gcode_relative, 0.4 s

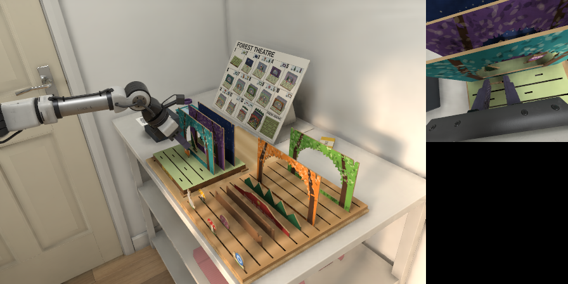R 728 332 80, 51 2 -86, 1 -100 -1, 26. Base. Camera 408 -507 591, 39 77 -50, 86 -50 -9

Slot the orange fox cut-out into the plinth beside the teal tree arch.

G91 G1 X0.2 Y0.8 Z-5.0 A-0.3 B0.2 C0.0 S36.4
